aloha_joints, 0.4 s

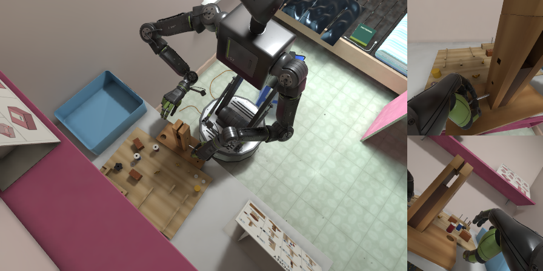R joints 62 50 -118 127 -47 -84 113, 443 -144 98, 76 10 -64, 64 8 77, 66, tips 15 6 125, 24 87 126, 6 88 126, -10 40 66, -21 39 60. L joints 12 22 -28 114 20 -63 60, 476 65 44, 11 -59 -80, -98 -19 1, 0, tips 18 -37 106, 20 -53 108, 6 -44 66, -10 -41 58, -22 -41 53. Torso joints 405. Base. Camera 741 359 1261, -27 -24 -93, -68 74 1
[0.213, 0.384, -0.484, 1.989, 0.348, -1.098, 1.056, 0.00, 0.018, -0.037, 0.106, 0.020, -0.053, 0.108, 0.006, -0.044, 0.066, -0.010, -0.041, 0.058, -0.022, -0.041, 0.053, 1.082, 0.873, -2.053, 2.223, -0.823, -1.469, 1.978, 0.69, 0.015, 0.006, 0.125, 0.024, 0.087, 0.126, 0.006, 0.088, 0.126, -0.010, 0.040, 0.066, -0.021, 0.039, 0.060, 0.405, 0.000, 0.000, 0.000]

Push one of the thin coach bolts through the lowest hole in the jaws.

[0.224, 0.385, -0.481, 1.995, 0.355, -1.112, 1.056, 0.00, 0.018, -0.040, 0.105, 0.020, -0.049, 0.106, 0.006, -0.044, 0.065, -0.010, -0.042, 0.057, -0.021, -0.041, 0.053, 1.082, 0.873, -2.053, 2.223, -0.824, -1.470, 1.977, 0.69, 0.015, 0.006, 0.125, 0.024, 0.087, 0.126, 0.006, 0.089, 0.126, -0.010, 0.040, 0.066, -0.021, 0.039, 0.060, 0.405, 0.000, 0.000, 0.000]
